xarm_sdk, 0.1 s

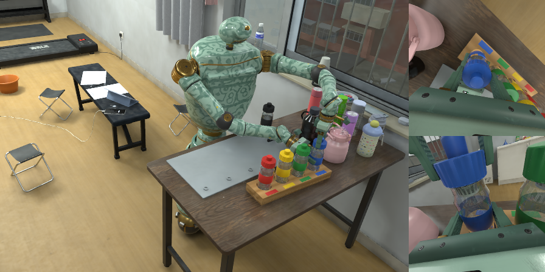R 627 221 842, 90 39 -21, 39 -92 0, 60. L 625 220 933, 1 0 -100, 54 -84 0, 59. Base. Camera 1643 -927 1840, -74 40 -54, 44 90 6
right.set_servo_cartesian([627.4, 220.7, 841.9, -179.4, -77.9, 22.6])
right.set_gripper_position(463)
left.set_servo_cartesian([625.1, 220.1, 933.4, 179.9, -0.3, 32.7])
left.set_gripper_position(453)
base.move(0.0, 0.0, 0.0)

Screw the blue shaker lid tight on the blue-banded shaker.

right.set_servo_cartesian([627.4, 220.5, 842.1, -178.7, -78.2, 22.0])
right.set_gripper_position(388)
left.set_servo_cartesian([624.8, 220.7, 931.9, 180.2, -0.6, 3.7])
left.set_gripper_position(377)
base.move(0.0, 0.1, 0.0)
